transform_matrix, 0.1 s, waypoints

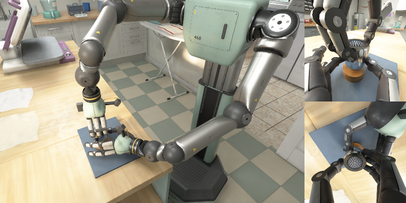R 655 -146 100, -1 0 -100, 53 85 0, 53, tips 0 -37 144, 23 26 146, 0 34 147, -23 26 147. L 652 -140 58, 30 -95 -11, -95 -30 -1, 43, tips 0 31 145, 23 -77 145, 0 -30 146, -23 -79 144. Base. Camera 911 363 619, -60 -54 -59, -67 74 1
right matrix: -0.850 0.527 -0.006 0.655 0.527 0.850 0.000 -0.146 0.005 -0.003 -1.000 0.100; gripper: 0.053; thumb: 0.000 -0.037 0.144; index: 0.023 0.026 0.146; middle: 0.000 0.034 0.147; ring: -0.023 0.026 0.147
left matrix: 0.026 -0.953 0.301 0.652 -0.106 -0.302 -0.947 -0.140 0.994 -0.007 -0.108 0.058; gripper: 0.043; thumb: 0.000 0.031 0.145; index: 0.023 -0.077 0.145; middle: 0.000 -0.030 0.146; ring: -0.023 -0.079 0.144
base: 0.000 0.000 0.000

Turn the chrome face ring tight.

right matrix: -0.129 0.992 -0.004 0.654 0.992 0.129 -0.004 -0.146 -0.003 -0.005 -1.000 0.101; gripper: 0.039; thumb: 0.000 -0.022 0.141; index: 0.023 0.018 0.144; middle: 0.000 0.025 0.145; ring: -0.023 0.017 0.144
left matrix: 0.026 -0.953 0.303 0.652 -0.105 -0.304 -0.947 -0.140 0.994 -0.007 -0.108 0.058; gripper: 0.029; thumb: 0.000 0.008 0.138; index: 0.023 -0.078 0.145; middle: 0.000 0.005 0.132; ring: -0.023 -0.078 0.145
